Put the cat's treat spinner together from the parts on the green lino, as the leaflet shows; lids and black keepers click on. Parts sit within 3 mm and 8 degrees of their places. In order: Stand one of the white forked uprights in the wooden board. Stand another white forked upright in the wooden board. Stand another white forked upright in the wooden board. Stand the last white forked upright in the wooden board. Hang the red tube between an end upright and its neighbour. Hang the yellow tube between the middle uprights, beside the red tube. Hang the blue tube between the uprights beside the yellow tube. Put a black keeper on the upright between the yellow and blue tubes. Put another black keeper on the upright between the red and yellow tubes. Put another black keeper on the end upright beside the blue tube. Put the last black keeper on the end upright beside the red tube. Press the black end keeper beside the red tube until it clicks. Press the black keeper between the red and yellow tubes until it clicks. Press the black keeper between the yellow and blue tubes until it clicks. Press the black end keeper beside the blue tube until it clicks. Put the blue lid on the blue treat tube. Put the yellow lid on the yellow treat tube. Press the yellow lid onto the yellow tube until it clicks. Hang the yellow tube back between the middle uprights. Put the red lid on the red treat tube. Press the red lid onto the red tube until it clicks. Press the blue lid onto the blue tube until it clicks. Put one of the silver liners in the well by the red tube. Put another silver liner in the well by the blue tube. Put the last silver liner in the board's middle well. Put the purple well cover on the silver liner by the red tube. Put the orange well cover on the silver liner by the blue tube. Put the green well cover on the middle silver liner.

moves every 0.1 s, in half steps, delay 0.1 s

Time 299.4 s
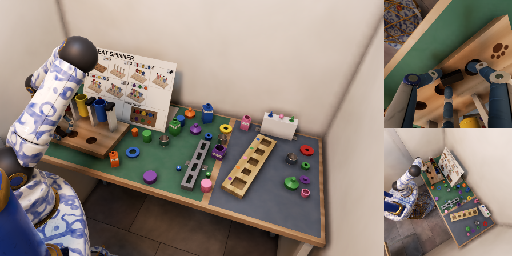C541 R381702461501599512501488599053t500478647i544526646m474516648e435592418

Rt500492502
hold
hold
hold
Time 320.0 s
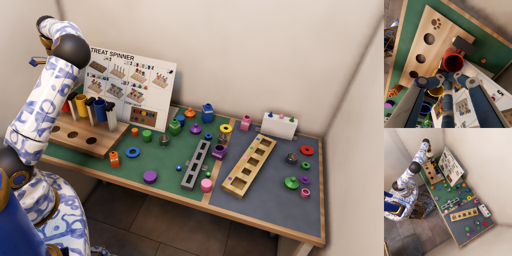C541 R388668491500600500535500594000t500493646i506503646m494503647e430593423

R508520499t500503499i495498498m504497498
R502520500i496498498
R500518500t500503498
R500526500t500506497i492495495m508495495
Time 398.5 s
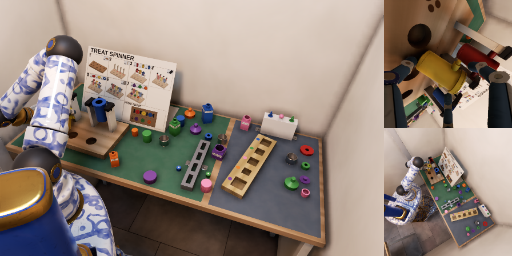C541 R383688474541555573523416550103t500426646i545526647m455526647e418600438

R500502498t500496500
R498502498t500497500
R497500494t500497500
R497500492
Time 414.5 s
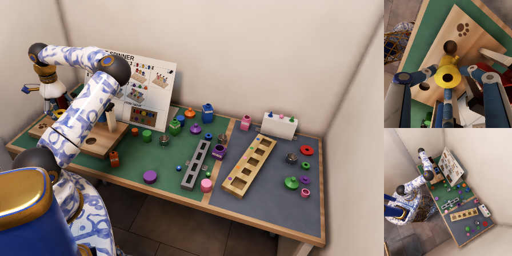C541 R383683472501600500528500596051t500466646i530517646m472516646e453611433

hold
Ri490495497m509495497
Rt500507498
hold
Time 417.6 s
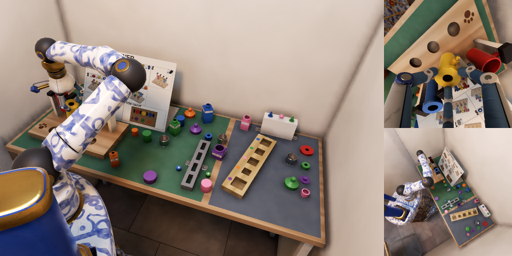C541 R395672473499598520497480598044t500469646i526515646m475515646e466607421

R484512503492500489500
R482516501489500486500
R482514501490498488500
R486514500490498492500
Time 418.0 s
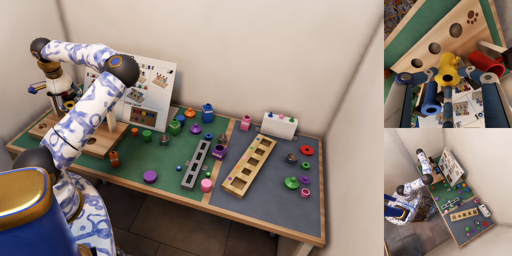C541 R392675474507599514495487599043t500469646i526515646m475514646e457606427

R490512500493500493500e476510523
R488512500495500493500
R490512500495500495500
R492512499497500496500
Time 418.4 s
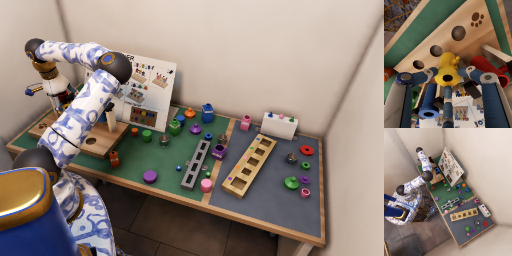C541 R390677474511599509494492599043t500469646i526515646m475514646e454607430

R494512499498500498500
R494512499498500498500
R494510499
R496510499
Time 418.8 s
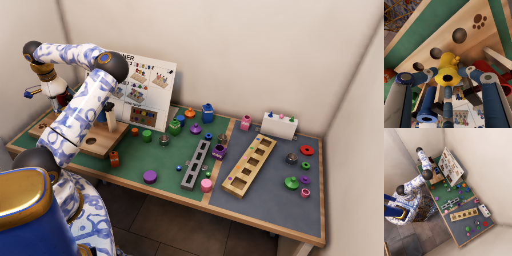C541 R388680473513599507494494600043t500469646i526515646m475514646e451608433

R498510498
R498508498m506494497
R498506498
R500504500
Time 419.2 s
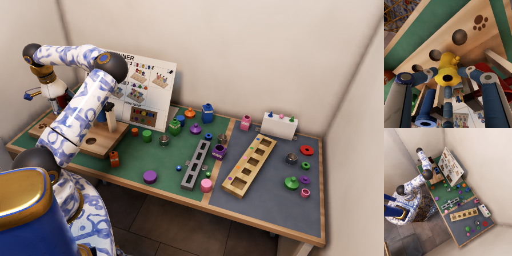C541 R387682473514599507494494600043t500469646i526515646m475514646e451609433

hold
hold
hold
R500502500
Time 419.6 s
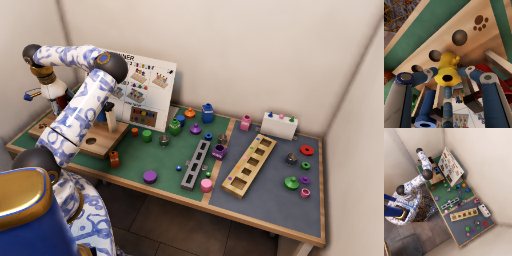C541 R387683473514599507494494600043t500469646i526515646m475514646e451609433

R500504500
hold
Ri494493498m506495497
hold
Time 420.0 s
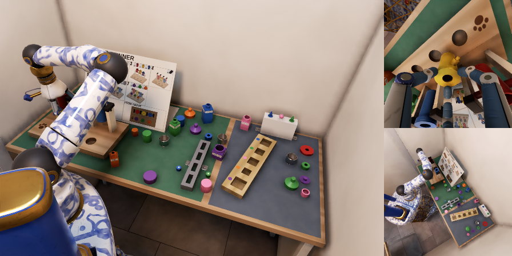C541 R387683473514599507494494600043t500469646i526515646m475514646e451609433

hold
Rt500504499i497497499m503498499
Rt500501500i499500500m500500501
Rt500499500i501501500m499500500
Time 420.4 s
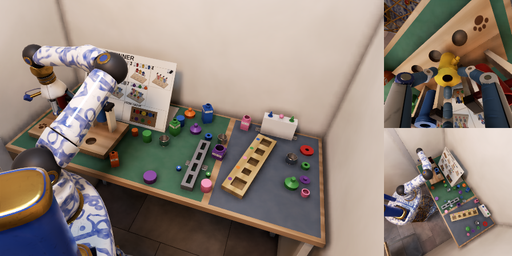C541 R387683473514599507494494600044t500469646i526515646m475514645e451609433

Rt500498500m498501500
Rt500498500i502500500m497501500
Rt500497500i503501500m496502501
Rt500491500i508504500m490506501
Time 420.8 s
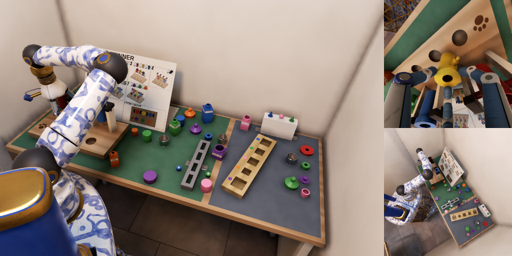C541 R387683473514599507494494600048t500467646i528516646m474515645e451609433

Rt500493500m489507501
Rm489507501
Rm494504500
Rm500501500
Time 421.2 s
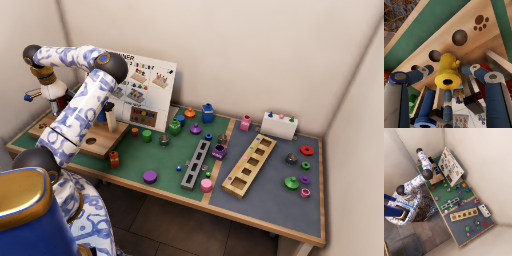C541 R388683473514599507494494600065t500459646i534520646m464521646e451610434

Ri501501501m502499500
R500500500
R502502500497500505500m502499500
R502502502495502509500m501499500
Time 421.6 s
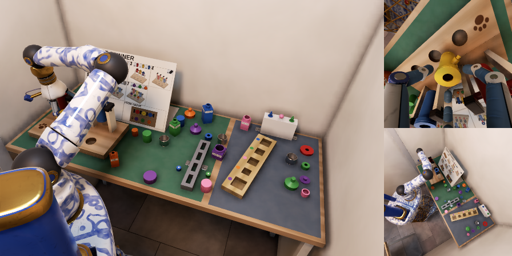C541 R387683473513599506494494600067t500459646i536521647m464521646e451610433

R504502501496504511500
R504502499496504511500
R504502499495502509500
R502502502495502509500
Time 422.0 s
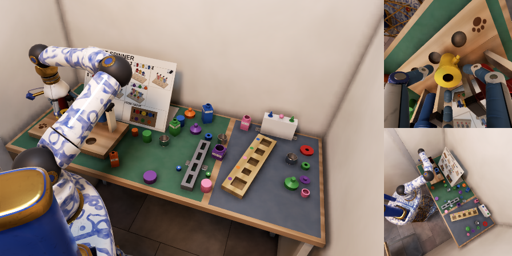C541 R388684473507600503496497600067t500459646i536521647m464521646e454612433

R502502502495502509500
R502502500497502509500e511502494
hold
hold
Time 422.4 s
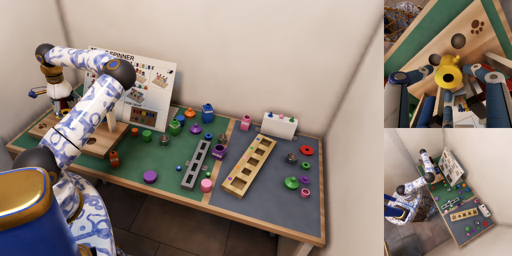C541 R388684473500600500498500600067t500459646i536521647m464521646e457613431

hold
R498498500
R496498499500502500500
hold
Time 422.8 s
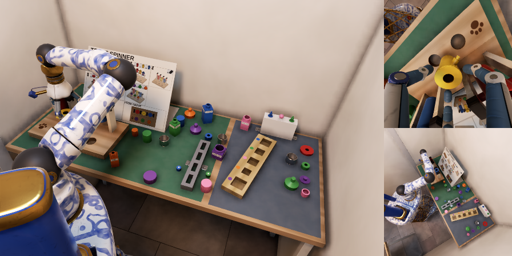C541 R388684473500600501498499600067t500459646i536521647m464521646e457613432

R498500498
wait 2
Rt500502500i497498500m502499500
Rt500508500i492496500m507496500
Rt500512500i489494500m510494500
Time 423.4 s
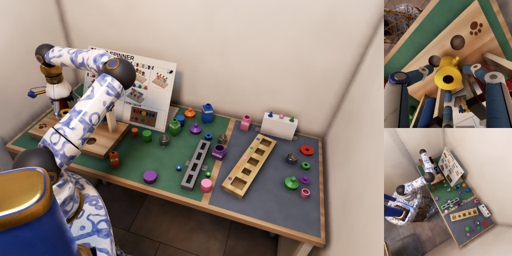C541 R388684473500600500499500600062t500461646i534520647m466520647e457613432

Rt500512500i489494500m510494500
Rt500501500i497498499m502499500
Rt500505498i492495496m508496497
Rt500510496i485491493m514492494
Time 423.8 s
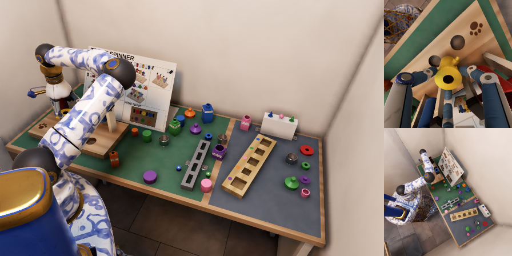C541 R388684473500600501499499600051t500467647i529517648m470517647e457613432

Rt500513495i483490493m517491493
Rm516491494
hold
hold
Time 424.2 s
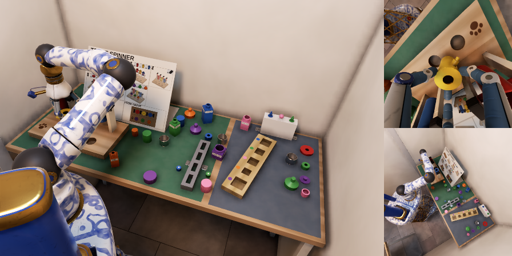C541 R388684473500600500499500600049t500468646i528516646m472516646e457613432

R500494500
R502488500
R502484498502500500500
R504482497
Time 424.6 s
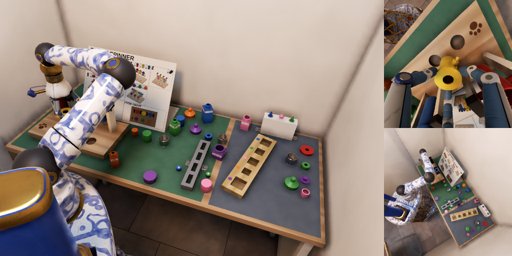C541 R388683473500600501499499600049t500468646i528516646m472516646e457612431

R508480497504500499500
R512480498506500499500
R514480498506498501500
R514480498506498501500
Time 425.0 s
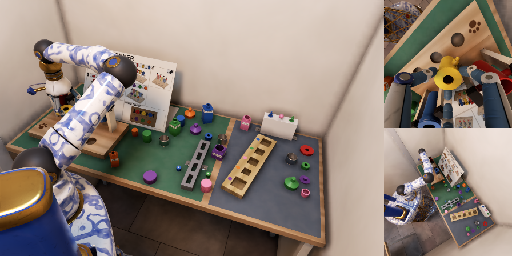C541 R390678473500600505498495600049t500468646i528516646m472516646e459609428

R514482498508498501500
R512482498510500500500
R512484500511500502500
R513486502511500502500
